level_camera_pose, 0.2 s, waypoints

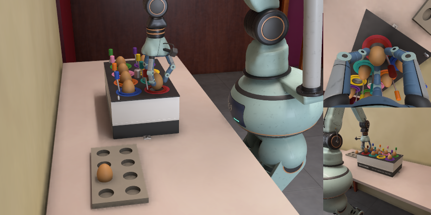R -22 474 1298, 0 100 1, -98 0 -17, 38, tips 0 -27 146, 24 13 146, -23 13 146. Base. Camera 655, 0 41 91, 100 1 0
R495619574500600501402500483038t500500500i500500500m500500500 B500500500

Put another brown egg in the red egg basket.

R494623574501600500401501483023t500507498i491494496m507495497
